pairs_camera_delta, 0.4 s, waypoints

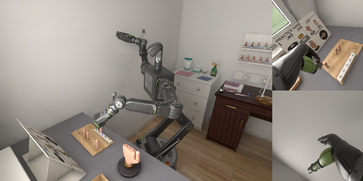R -134 -505 1372, -74 1 -67, -60 -46 66, 96, tips 15 -12 123, 21 106 124, 4 106 125, -13 107 122, -28 104 102. L -218 213 939, -14 78 61, 96 -6 29, 2, tips 15 -34 124, 17 -58 125, 7 -45 63, -10 -42 56, -22 -42 51. Base. Camera 789, 1 -91 -42

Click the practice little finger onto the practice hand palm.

R: position x=+1 y=+0 z=+0 rotation rx=-0.3 ry=+0.6 rz=-0.1 | L: position x=+90 y=-14 z=-40 rotation rx=+0.3 ry=-3.4 rz=-1.7 grip=-2 thumb thumb_x=+2 thumb_y=-16 thumb_z=-6 index index_x=+1 index_y=+15 index_z=-6 middle middle_x=+0 middle_y=+0 middle_z=+0 ring ring_x=+0 ring_y=-2 ring_z=-1 little little_x=+0 little_y=+0 little_z=+0 | base forward=+0 left=+0 turn_left=+0.0
